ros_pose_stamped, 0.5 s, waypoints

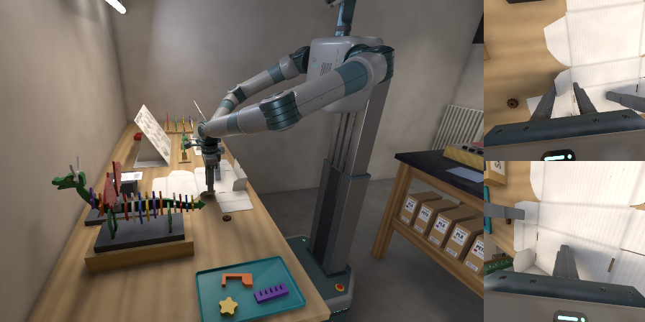R 562 -94 897, 2 56 -83, 1 -83 -56, 0. L 630 51 942, 0 -7 -100, -2 -100 7, 46. Base. Camera 786 983 1478, -28 -87 -40, -96 29 4
right_pose: {position: {x: 0.5615, y: -0.0945, z: 0.8966}, orientation: {x: -0.956, y: 0.000, z: -0.011, w: 0.293}}
right_gripper: {position: 0.0000}
left_pose: {position: {x: 0.6304, y: 0.0510, z: 0.9421}, orientation: {x: 0.999, y: -0.009, z: 0.000, w: 0.035}}
left_gripper: {position: 0.0455}
base: {forward: 0.0000, left: 0.0000, turn_left: 0.000}

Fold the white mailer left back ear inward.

right_pose: {position: {x: 0.5573, y: -0.0927, z: 0.8869}, orientation: {x: -0.956, y: 0.003, z: 0.001, w: 0.293}}
left_pose: {position: {x: 0.6294, y: -0.0078, z: 0.9557}, orientation: {x: 0.999, y: -0.013, z: 0.000, w: 0.046}}
left_gripper: {position: 0.0433}
